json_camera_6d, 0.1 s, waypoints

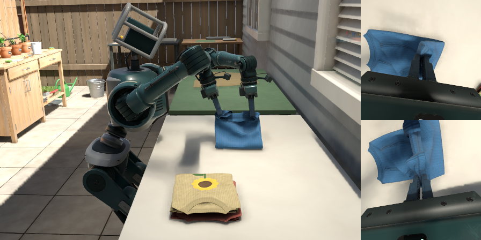R 167 -37 1607, 36 91 20, -8 24 -97, 7. L 305 -32 1596, 13 97 22, -9 23 -97, 8. Base. Camera 1387, -3 -95 -30
{"right": {"position": [0.167, -0.037, 1.607], "rotation": [0.929, -0.330, -0.164, -0.084, 0.244, -0.966], "gripper": 0.007}, "left": {"position": [0.305, -0.032, 1.596], "rotation": [0.988, -0.109, -0.113, -0.085, 0.233, -0.969], "gripper": 0.008}, "base": [0.000, 0.000, 0.000]}

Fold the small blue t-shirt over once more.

{"right": {"position": [0.173, -0.018, 1.655], "rotation": [0.937, -0.327, -0.127, -0.085, 0.139, -0.987], "gripper": 0.007}, "left": {"position": [0.311, -0.014, 1.646], "rotation": [0.992, -0.079, -0.100, -0.089, 0.132, -0.987], "gripper": 0.008}, "base": [0.000, -0.001, 0.000]}
